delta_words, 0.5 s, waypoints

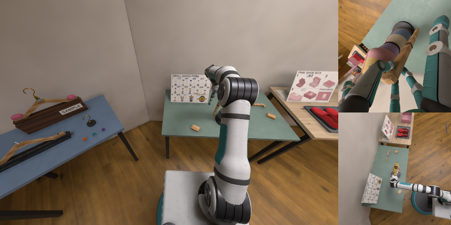R 420 583 678, 58 82 0, 2 -1 100, 23, tips 0 -11 148, 109 -35 132, 10 22 154, -12 20 154, -112 -37 129. Base. Camera 897, 0 76 66, 100 0 0

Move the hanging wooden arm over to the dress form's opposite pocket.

R right 1 up 3 near 2 ccw 3 close 15t500525482i503499497m500484496r503488496l500500500 B500500500
